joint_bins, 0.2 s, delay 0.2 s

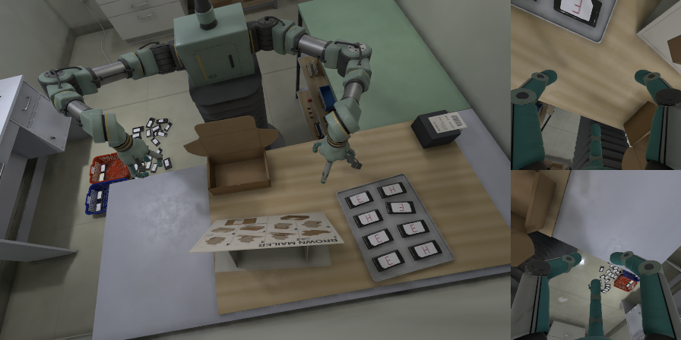R joints 127 53 -116 103 -103 109 -77, 465 -315 1059, 0 0 -100, -6 -100 0, 50, tips 0 -33 147, 28 16 147, -29 16 147. L joints 98 44 -89 77 -126 119 -40, 578 317 994, 2 -1 -100, 83 -55 2, 126, tips 0 71 147, 61 -35 147, -62 -36 147. Torso joints 328. Base. Camera 926 90 1785, -44 -4 -90, 17 98 -13

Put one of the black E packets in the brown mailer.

128 128 128 128 128 128 128 90 128 128 128 128 128 128 128 128 128 116 123 138 98 123 107 156 178 128 125 128 124 130 128 131 131 128 128 128 128 128
